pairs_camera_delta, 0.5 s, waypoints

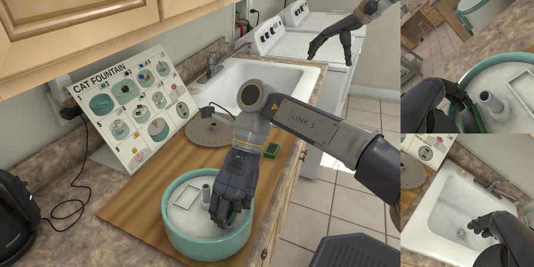R 415 -239 806, 6 81 58, -77 -33 55, 96, tips 15 -12 123, 21 106 124, 4 106 125, -13 107 122, -28 104 102. L 58 158 534, 5 81 58, 48 -53 70, 54, tips 15 -11 125, 23 -80 125, 6 -80 125, -10 -42 56, -22 -42 51. Base. Camera 1441, -6 -81 -58

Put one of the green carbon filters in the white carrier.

R: position x=+0 y=+0 z=+0 | L: position x=+0 y=+2 z=+1 grip=+5 thumb thumb_x=+0 thumb_y=+3 thumb_z=+0 index index_x=+0 index_y=-3 index_z=+0 middle middle_x=+0 middle_y=-3 middle_z=+0 ring ring_x=+0 ring_y=+0 ring_z=+0 little little_x=+1 little_y=+1 little_z=+1 | base forward=+0 left=+0 turn_left=+0.0
